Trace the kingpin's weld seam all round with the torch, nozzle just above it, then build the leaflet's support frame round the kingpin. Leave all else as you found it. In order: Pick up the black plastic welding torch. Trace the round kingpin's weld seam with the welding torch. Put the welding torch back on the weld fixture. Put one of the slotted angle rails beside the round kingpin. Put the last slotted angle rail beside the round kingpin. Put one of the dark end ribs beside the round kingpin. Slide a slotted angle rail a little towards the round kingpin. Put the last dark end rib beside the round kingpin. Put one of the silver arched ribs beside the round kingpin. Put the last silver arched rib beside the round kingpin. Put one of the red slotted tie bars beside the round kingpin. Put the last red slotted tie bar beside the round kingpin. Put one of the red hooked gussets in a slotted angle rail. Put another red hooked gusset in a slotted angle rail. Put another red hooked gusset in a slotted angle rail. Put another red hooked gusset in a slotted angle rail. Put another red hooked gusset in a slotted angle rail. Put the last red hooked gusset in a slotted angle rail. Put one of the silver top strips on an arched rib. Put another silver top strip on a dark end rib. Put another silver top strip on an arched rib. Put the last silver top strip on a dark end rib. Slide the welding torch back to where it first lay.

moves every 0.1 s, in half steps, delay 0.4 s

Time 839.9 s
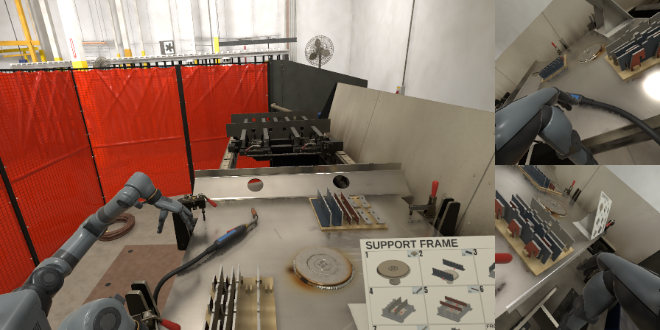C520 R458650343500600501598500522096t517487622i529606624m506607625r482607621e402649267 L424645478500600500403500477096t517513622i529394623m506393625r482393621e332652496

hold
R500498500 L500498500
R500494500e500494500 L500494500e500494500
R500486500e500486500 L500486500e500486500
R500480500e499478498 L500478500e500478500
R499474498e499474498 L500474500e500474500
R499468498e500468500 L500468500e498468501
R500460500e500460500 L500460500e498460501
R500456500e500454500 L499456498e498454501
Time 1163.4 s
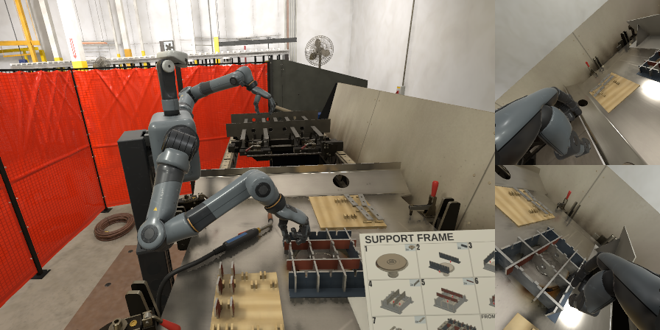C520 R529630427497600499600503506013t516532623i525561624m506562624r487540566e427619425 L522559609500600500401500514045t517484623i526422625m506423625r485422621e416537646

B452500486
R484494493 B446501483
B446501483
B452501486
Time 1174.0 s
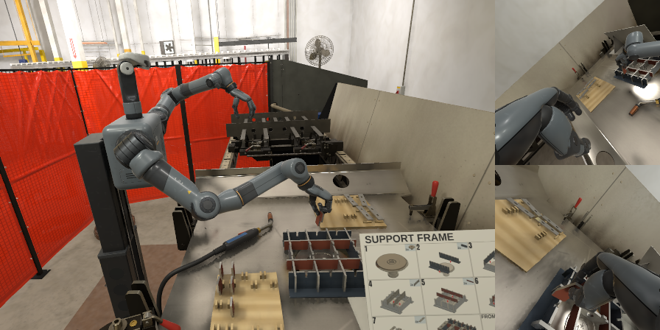C520 R565642481498600498600502496000t523542621i525560624m506544574r487540566e460610452 L494559593500600500402500522045t517484623i526422625m506423625r485422621e393537638

R494504502502506493500
R490506501504510492500
R487508500504510489500
R488508502502510487500
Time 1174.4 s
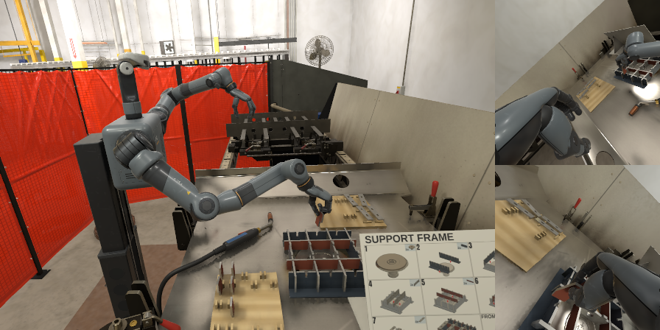C520 R565642481498600499600502496000t523542621i525560624m506544574r487540566e460611452 L494559593500600500402500522045t517484623i526422625m506423625r485422621e393537638

R490508503502510487500
R491506502502510490500
R493504501502506493500
R496502501
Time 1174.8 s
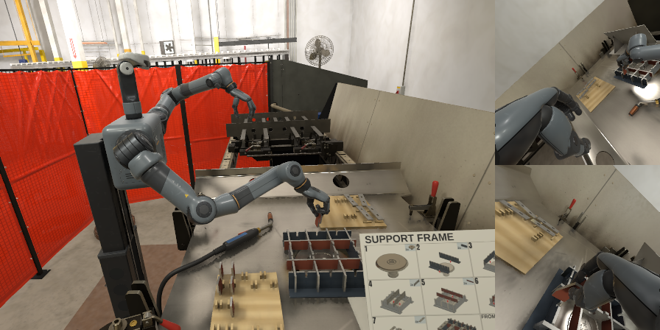C520 R564644481504600500599496490000t523542621i525560624m506544574r487540566e456614451 L494559593500600500402500522045t517484623i526422625m506423625r485422621e393537638

hold
hold
hold
R501510502
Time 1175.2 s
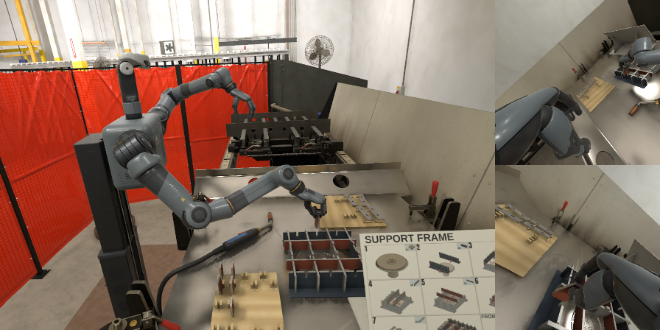C520 R562645482512599501598489483000t523542621i525560624m506544574r487540566e452618451 L494559593500600500402500522045t517484623i526422625m506423625r485422621e393537638

R500524503
R500532503
R500532500
R500528500
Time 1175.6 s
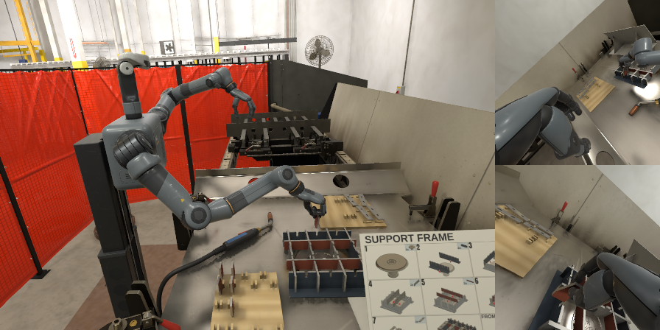C520 R562645482512599502598488483000t523542621i525560624m506544574r487540566e452618451 L494559593500600500402500522045t517484623i526422625m506423625r485422621e393537638

R498522501
R498518501
R500514500
R500510500
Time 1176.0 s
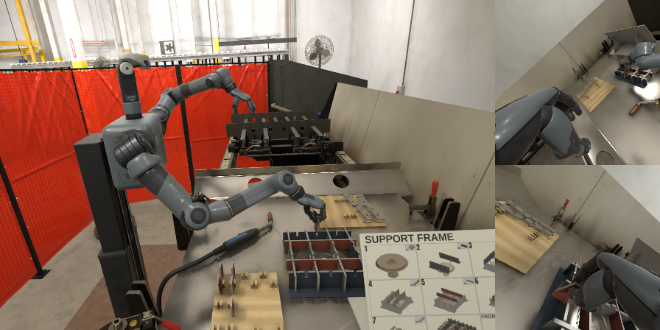C520 R562651482512599501598489483000t523542621i525560624m506544574r487540566e451619452 L494559593500600500402500522045t517484623i526422625m506423625r485422621e393537638

hold
hold
hold
hold
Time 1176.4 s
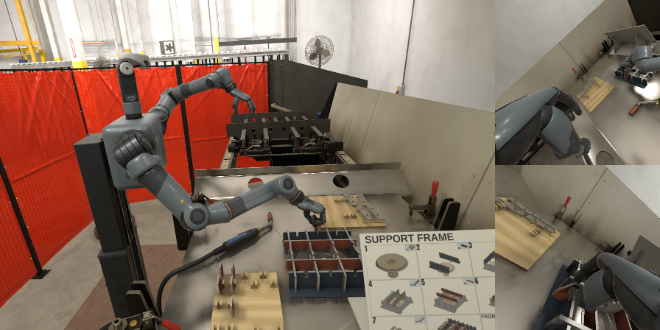C520 R562656482512599501598489483000t523542621i525560624m506544574r487540566e450620452 L494559593500600500402500522045t517484623i526422625m506423625r485422621e393537638

hold
hold
hold
hold
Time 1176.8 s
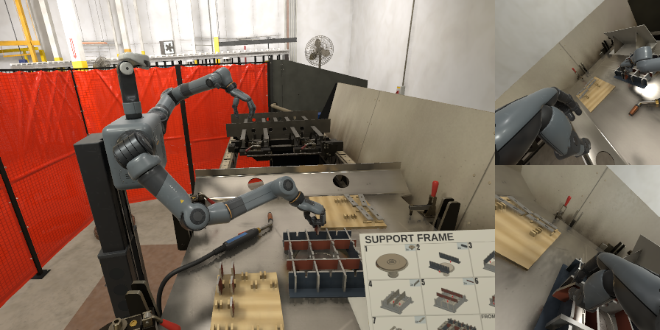C520 R562657482512599501598489483000t523542621i525560624m506544574r487540566e450620452 L494559593500600500402500522045t517484623i526422625m506423625r485422621e393537638

hold
hold
hold
hold
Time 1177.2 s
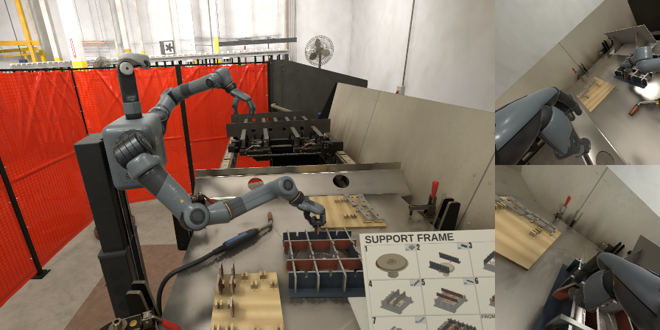C520 R562657482512599501598489483000t523542621i525560624m506544574r487540566e450620452 L494559593500600500402500522045t517484623i526422625m506423625r485422621e393537638

hold
hold
R499504498
R499510498503500500500
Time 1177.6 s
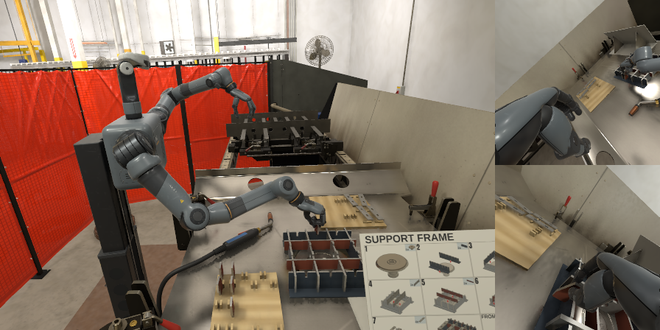C520 R562656482512599501598489483000t523542621i525560624m506544574r487540566e450620452 L494559593500600500402500522045t517484623i526422625m506423625r485422621e393537638

R499514498
R499510496
R499508496
R499508496500502500500
